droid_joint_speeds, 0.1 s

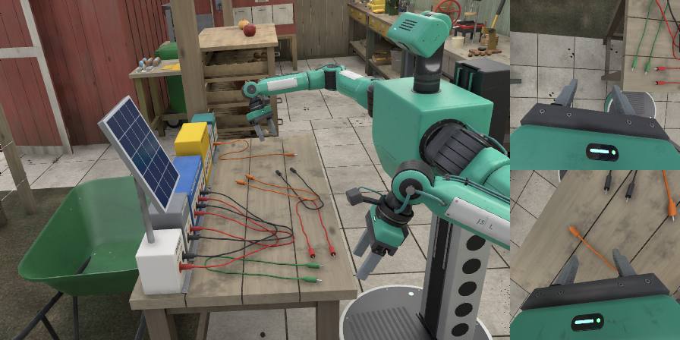R joints 85 84 -87 89 110 -102 -122, 448 -569 938, -27 32 -91, 79 62 -1, 66. L joints 128 105 -107 135 90 -87 17, 397 448 1034, 41 -10 -91, -25 -97 0, 66. Torso joints 586. Base. Camera 661 1137 1610, -8 -90 -44, -99 12 -8

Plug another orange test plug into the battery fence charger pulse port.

[-0.04, 0.02, 0.03, 0.18, -0.16, -0.17, -0.54, 0.40, 0.00, 0.00, 0.00, 0.00, 0.00, 0.00, 0.00, 0.40, 0.000, 0.000, 0.000, 0.00]
